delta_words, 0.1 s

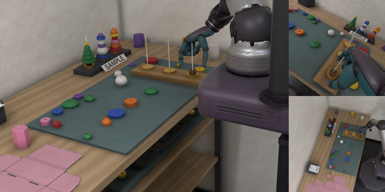R 134 582 1548, -13 95 -29, -92 0 39, 45, tips 15 6 125, 15 88 126, 6 44 74, -10 40 66, -22 39 60. Base. Camera 1504, -3 41 91, 100 7 0

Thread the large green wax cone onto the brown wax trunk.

R up 55 ccw 1 open 1t500499500i500501500m500500500r500500500l500500500 B500500500
